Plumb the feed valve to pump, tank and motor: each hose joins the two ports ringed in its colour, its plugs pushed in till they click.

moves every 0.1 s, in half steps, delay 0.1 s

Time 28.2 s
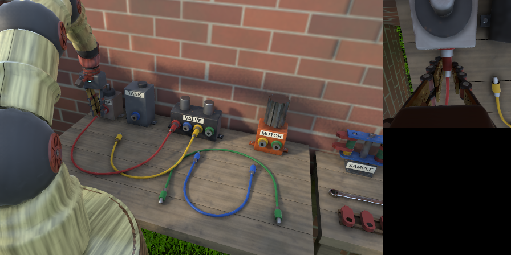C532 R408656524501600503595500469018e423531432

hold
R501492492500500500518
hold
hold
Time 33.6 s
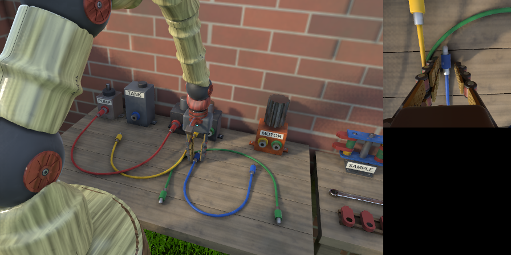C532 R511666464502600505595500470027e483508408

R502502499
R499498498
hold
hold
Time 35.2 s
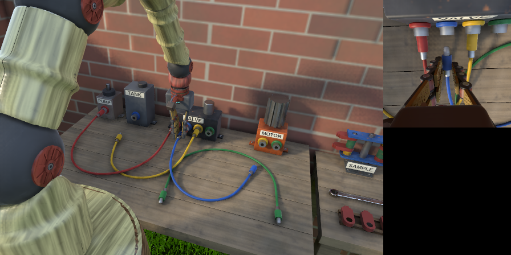C532 R495656486501600505595500470018e472508415

hold
hold
hold
hold
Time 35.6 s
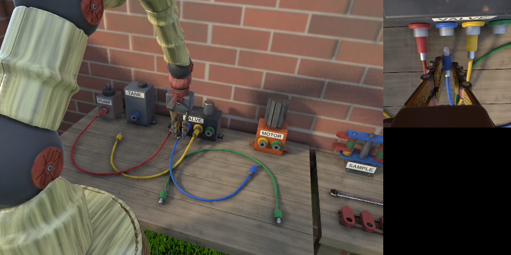C532 R495656486501600506595500470018e472508415

R503498498
hold
hold
hold
R503496505502502499500
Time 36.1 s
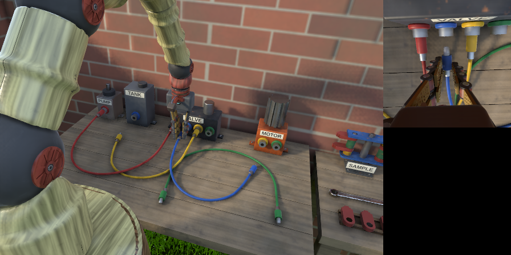C532 R495656486501600505595500470018e472508415

R506496513
R506496515
R506496515
R509496516
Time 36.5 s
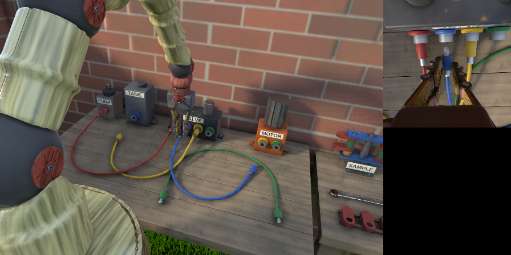C532 R497656489502600506595500469018e472510416

R510496518
R510494525502500499500
R514490534506500498500
R516490545509500496500
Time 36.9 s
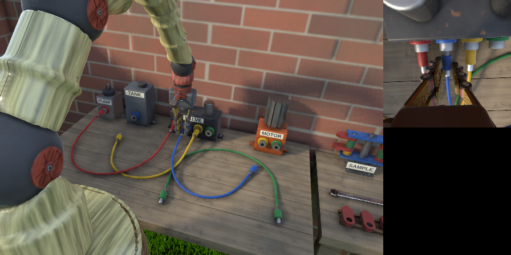C532 R498656493502600505595500469018e473513418

R520490550514500495500
R521490551
hold
hold
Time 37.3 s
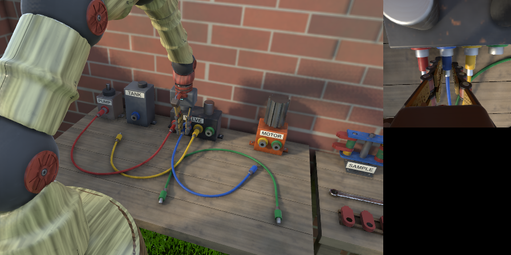C532 R498656494502600506595500470018e473516419

R517490542
R512490531510502498500
R507490517508502497500
R503492505503502498500
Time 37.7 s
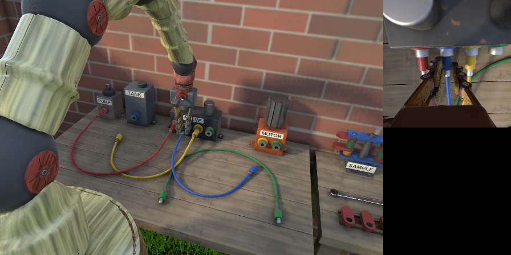C532 R498656494502600505595500470018e473515419

R501494494502502499500
R500494493
hold
hold
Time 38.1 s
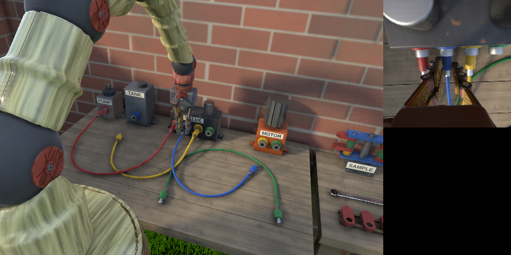C532 R498656494502600506595500469018e473513418

R500494493500502500518
hold
hold
hold
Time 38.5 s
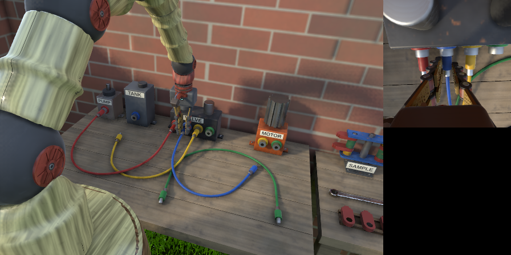C532 R498656494502600505595500469022e473512418

hold
hold
hold
hold
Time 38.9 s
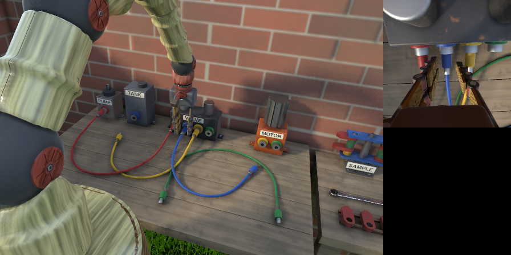C532 R498656493502600505595500469036e473512418

R501484494
R499464488
R496450476500510500500
R492448457500532500500
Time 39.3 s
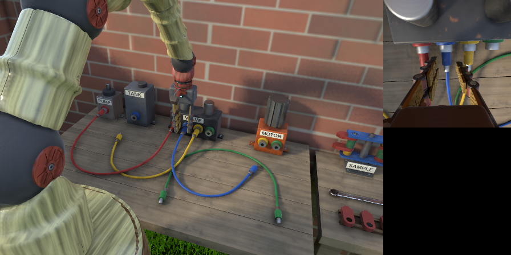C532 R498650491502600505594500466036e472507415

R489462439501556502500
R487480426501578502500
R487494419500590500500
R486498417498596501500
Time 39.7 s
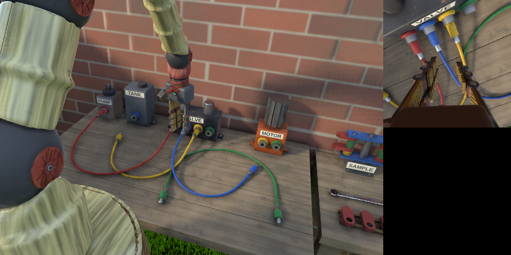C532 R495646477505600505564500423036e469497407

R486498417500596503500
R488498416501596502500
R485500413498596501500
R487500414498598501500
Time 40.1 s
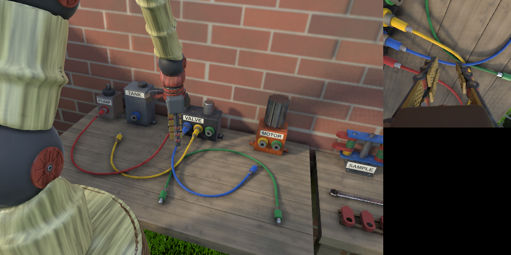C532 R491646459506600501499501400036e467491400

R488502416498598501500
R485502415501596502500
R485502415501596502500
R485502415500596503500
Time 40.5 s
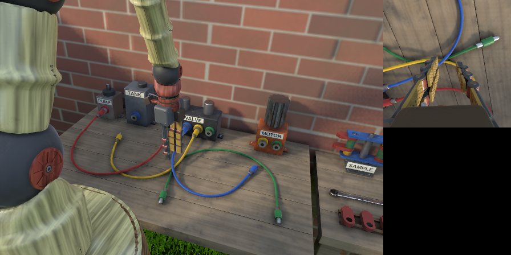C532 R488647442505600498433501425036e466486393

R485504415498596501500
R486506417500594500500
R488504423500586500500
R490502434498574501500
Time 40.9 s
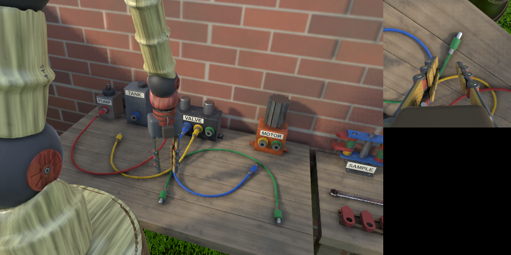C532 R485648424502600496401501484036e467484386

R491502448498560501500
R493502461500544500500
R496498476500526500500
R499498488500512500500
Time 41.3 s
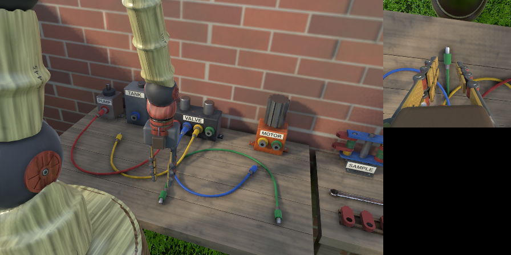C532 R483649416500600495402500519036e467482383

hold
hold
hold
hold
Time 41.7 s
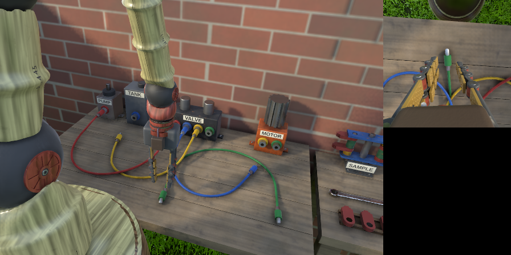C532 R483649416500600495402501520036e467483383

hold
R498496497
hold
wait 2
R503514505500498500500
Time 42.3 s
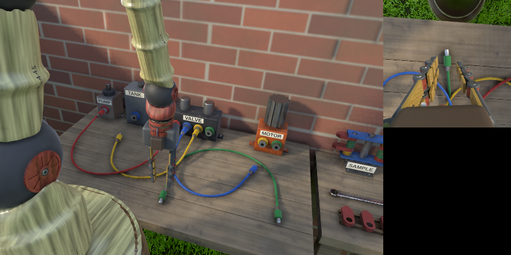C532 R483649416500600495402501520036e467482382

R505532511500498503500
R503546515
R504550517
R501548509
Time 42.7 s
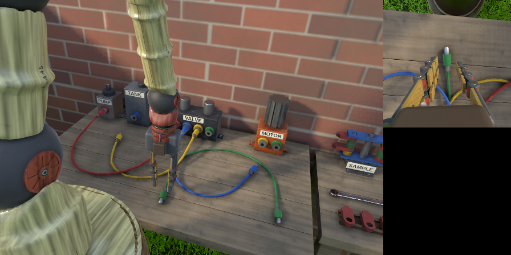C532 R484658419498600494402499519036e470490390

R500540503502498499500
R499528498
R499520496502500499473
R500510497
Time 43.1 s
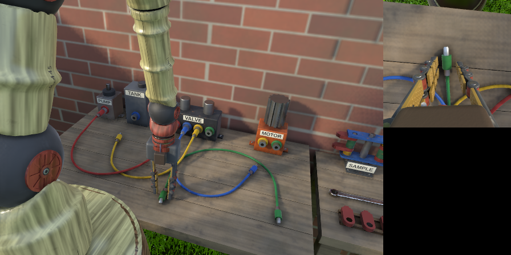C532 R484666420499600495402500518036e472496394

R500504497
hold
hold
R500498497
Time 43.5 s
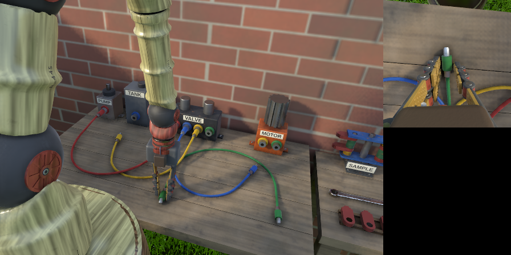C532 R484666420499600495402500519019e472497395

hold
hold
hold
R500476497
